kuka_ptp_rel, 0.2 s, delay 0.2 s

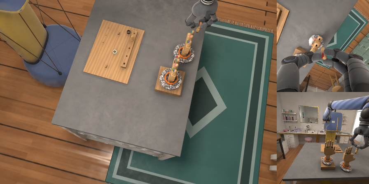R joints 106 3 -125 44 -75 31 105, 1054 -91 1076, 7 -4 -100, 90 43 5, 1, tips 0 -13 158, 15 11 160, -15 9 159. Torso joints 729. Base. Camera 884 -809 2147, -5 29 -96, 98 20 1

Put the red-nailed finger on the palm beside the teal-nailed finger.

PTP_REL {A1 0.30, A2 3.63, A3 3.34, A4 5.70, A5 0.73, A6 -3.39, A7 5.58}
GRIP(0.0)
